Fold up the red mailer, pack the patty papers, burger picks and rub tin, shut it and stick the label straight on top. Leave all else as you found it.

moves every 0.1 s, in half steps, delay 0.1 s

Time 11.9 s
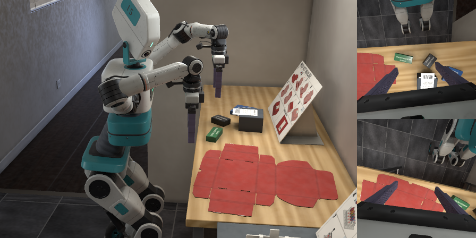C522 R514674628500600500500500600128e447622598 L544661718500600500500500600128e506607782

hold
R500496500 L500496500
R500486500e500486500 L500486500e500486500
R500472500e500470500 L500472500e500470500
R500460500e500460500 L500460500e500460500
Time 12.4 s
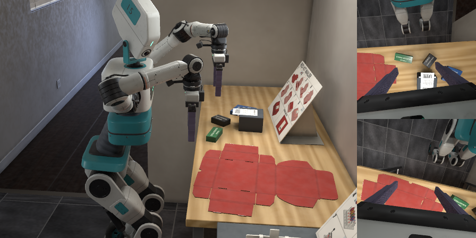C522 R514670628500600500500500600128e447618598 L544658718500600500500500600128e506604782

R500450500e500454503 L500450500e499458499
R500450500e500454503 L500450500e499458499
R500458500e500458500 L500456500e499458499
R500458500e500460500 L500458500e499458499
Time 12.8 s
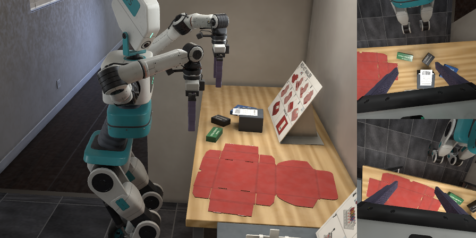C522 R514660628500600500500500600128e447609598 L544648718500600500500500600128e506595781

R500462500e500462500 L500462500e500460500
R500464500e500462500 L500464500e501462501
R500460500e500460500 L500460500e501460501
R500458500e500458500 L500458500e500458500
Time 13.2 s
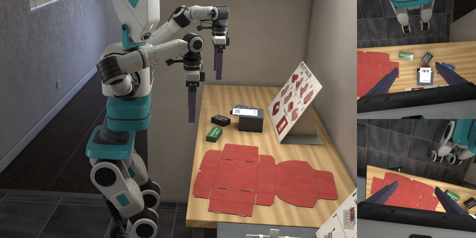C522 R514651628500600500500500600128e447600598 L544639718500600500500500600128e506586781

R500460500e500460500 L500460500e500460500
R500462500e500462500 L500462500e500460500
R500464500e500462500 L500464500e501460501
R500472500e500466497 L500472500e502462504
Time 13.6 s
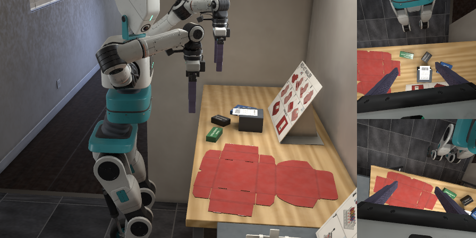C522 R514642628500600500500500600128e447591598 L544630718500600500500500600128e506577781

R500484500e500480497 L500484500e502476504
hold
R500500500
hold
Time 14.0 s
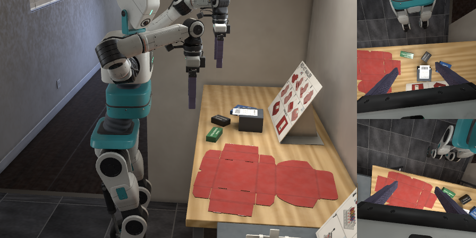C522 R514640628500600500500500600128e447589598 L544628718500600500500500600128e506574782

L500498500
hold
R501500501
R502502507503502500500
R504506520508506500500
R504512534516512501500
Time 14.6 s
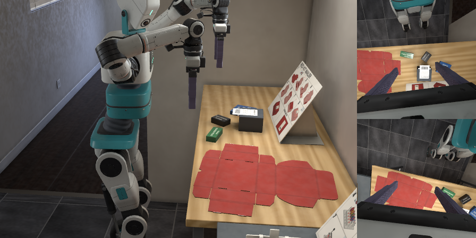C522 R514641629500600501501499600128e447589598 L544628718500600500500500600128e506574782

R506514546521516500500
R510514560528520502500e504508496
R509514573534526504500e504508496
R508510586539532508500e505514494
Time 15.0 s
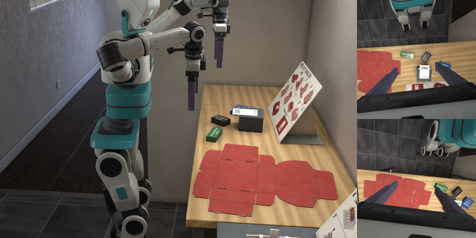C522 R515644641500598519515481597128e448590597 L544628718500600500500500600128e506574782

R510504596546538512500e508520491
R515494603552544518500e507522490 L500500500
R516482607556550524500e507524490
R520470608560554533500
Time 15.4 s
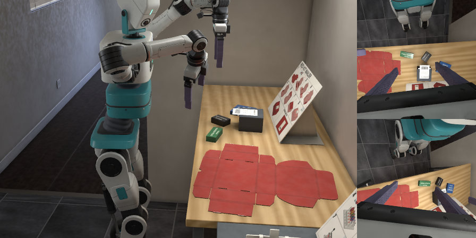C522 R518644662501586552546454576128e450594595 L544628718500600500500500600128e506574782

R527458604564560542500
R537446593568564554500
R547438579569566563500
R561436561571568573500
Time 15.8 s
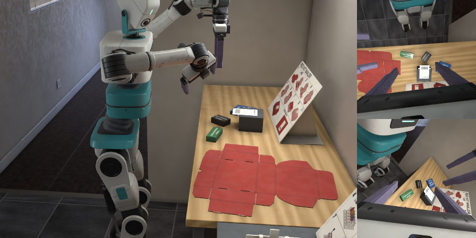C522 R524634684508554584587455521128e452600593 L544628718500600500500500600128e506574782

R573440539575570584500
R586450513579570594500
R596470490581568601500
R599496469581564607500
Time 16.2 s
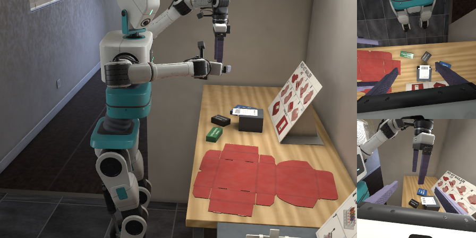C522 R541622691534515593590525464128e453607591 L544628718500600500500500600128e506574782

R598522449584562612500
R593538434587562612500
R586546421591562611500
R571556416595558606500
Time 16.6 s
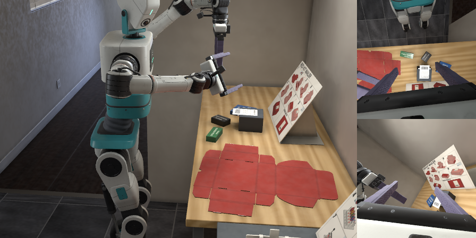C522 R562627679568504574516597480128e453615590 L544628718500600500500500600128e506574782

R552574420595556603500
R530592432594554602500e494554497
R505602453592550601500e493554499
R483604474589546598500
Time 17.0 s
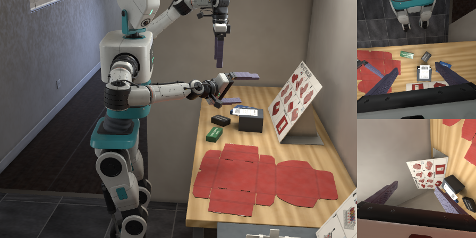C522 R571645663584522549450567555128e451626589 L544628718500600500500500600128e506574782

R463600493585540594500e494544503
R448590509578536590500e496542504
R435578527571532589500e494540503
R425564540563526585500e499532504
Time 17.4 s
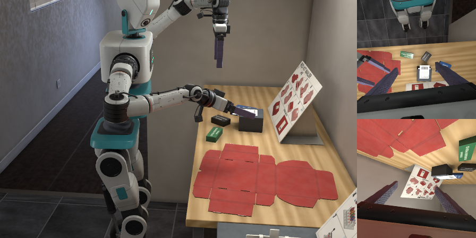C522 R563666663572549549454481587128e450636590 L544628718500600500500500600128e506574782

R420550546556522578500e496528504
R417536549549518574500e500528506
R417524549543512569500e502528507
R423512546535508562500e502526507
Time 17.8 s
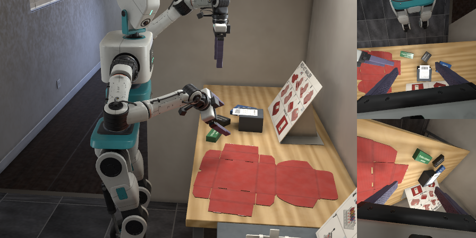C522 R545676673547562563496431572128e450643592 L544628718500600500500500600128e506574782

R428502540529504554500e502522507
R436498534525502547500e503518506
R447496528519500539500e502516504
R460492520514500529500e502512504
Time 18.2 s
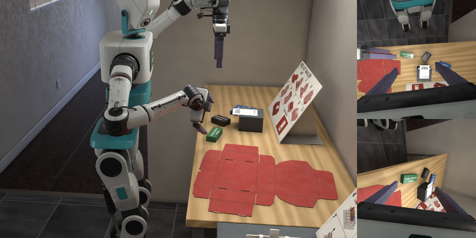C522 R530676682525561575528421555128e450647593 L544628718500600500500500600128e506574782

R471492514509500522500e503508503
R481496509506498514500
hold
R497500500
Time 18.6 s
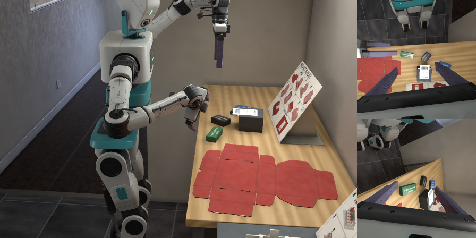C522 R524675685516559579539423550128e450648593 L544628718500600500500500600128e506574782

hold
hold
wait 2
L498502496497498500500
L497504489494494503500
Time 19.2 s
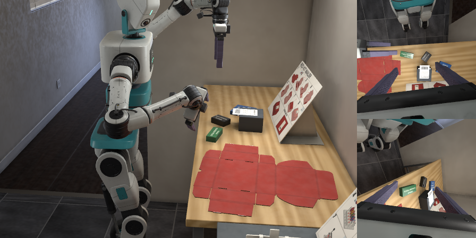C522 R524675685516559579539423550128e450648593 L544628718500600500500500600128e506574782

L492504482490490505500
L490506475486488506500
L487506469485484508500
L483506463482480511500
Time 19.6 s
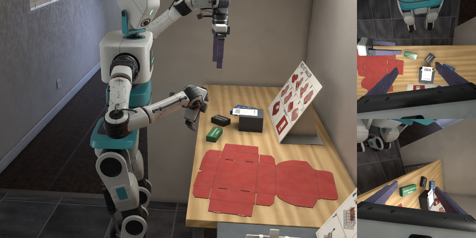C522 R524675685516559579538423550128e450648593 L542629714497600491492508599128e508575784

L480502457478476515500
L477500452475472518500
L475496447474468522500e506508517
L472490442472464528500
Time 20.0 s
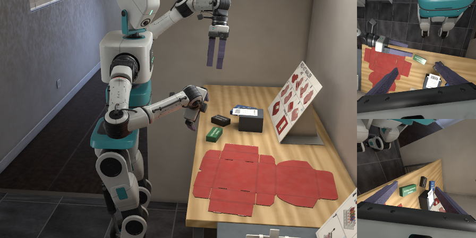C522 R524675685516559579538423550128e450648593 L537630704488596474471522593128e509577787

L472482439470460532500
L470474438469456537500
L473464437468454544500
L475456439468452552500
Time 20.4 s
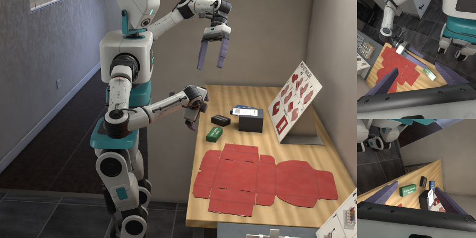C522 R524675685516559579539423550128e450648593 L531625690478582448437528572128e512581792

L479446443470450559500
L485436448472448566500
L494428454472448575500
L505424462474450582500
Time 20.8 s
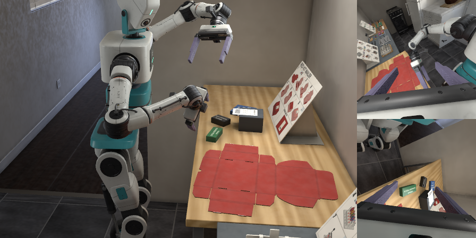C522 R524675685516559579539423550128e450648593 L527612678471555422407502537128e514586798

L516420471476452589500
L529420480475452596500
L542422492475454602500
L555428505476458606500e506536535
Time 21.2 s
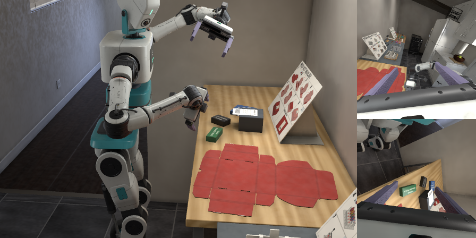C522 R524675685516559579538423550128e450648593 L532595672477519405419442507128e516592805

L566438514477462611500e507540534
L576448523474466617500
L584460536471470620500
L588476546469474623500
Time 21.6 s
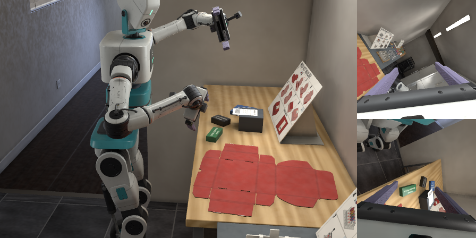C522 R524675685516559579538423550128e450648593 L547582676502491400491401509128e516600813

L591492551466476626500
L589512557466478626500
L585532561465482625500e497544530
L575550563460482624500e496544529
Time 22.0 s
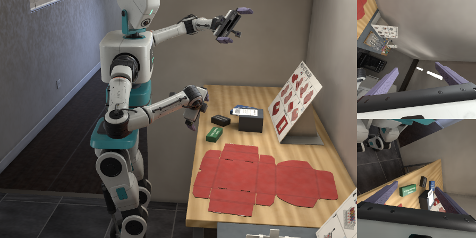C522 R524675685516559579539423550128e450648593 L567582688533484407572440536128e516608820

L565568562462482622500e494540527
R500500500 L551580560463480621500e493538526
L535596559464480619500e490534526
L523610561467476616500e486532530
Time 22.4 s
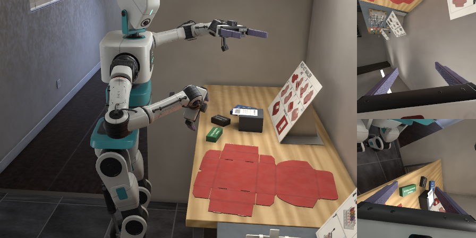C522 R524675685516559579538423550128e450648593 L580598701555501417579532552128e514617826

L510624566472472613500e486534528
L496636570479468609500e486538528
L484638574489466598500e485534522
L475630575501468585500e487528518
